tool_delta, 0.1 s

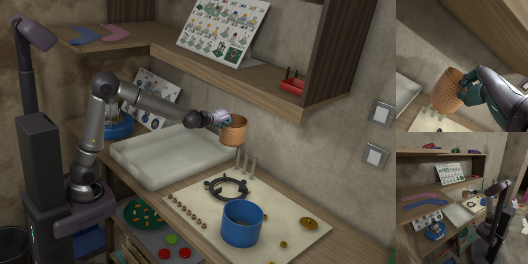R 180 704 1419, 45 79 41, 59 -61 53, 0, tips 15 39 123, 23 54 125, 6 54 125, -10 42 56, -22 42 51. Base. Camera 1008, 4 46 88, 100 -9 0

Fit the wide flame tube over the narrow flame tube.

R566500481499511486500t502520492i498492497m499492496r500499501l500500500
